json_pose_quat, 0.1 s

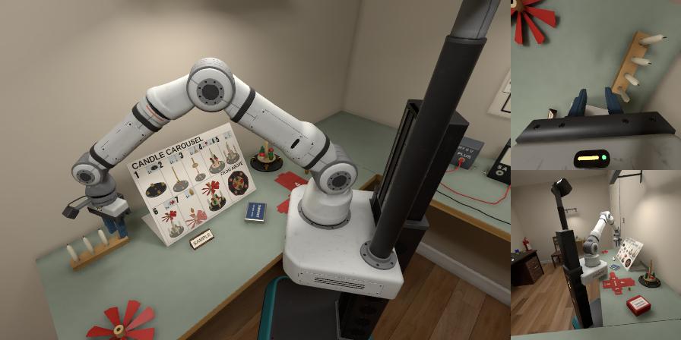R 662 191 122, 0 3 -100, 97 -23 -1, 34. Base. Camera 156 649 725, 15 -80 -58, -98 -18 -1
{"arm": {"position": [0.662, 0.191, 0.122], "rotation": [0.011, -0.783, -0.621, -0.008], "gripper": 0.034}, "base": [0.000, 0.000, 0.000]}

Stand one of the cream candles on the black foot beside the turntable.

{"arm": {"position": [0.719, 0.185, 0.124], "rotation": [0.004, -0.780, -0.626, -0.002]}}
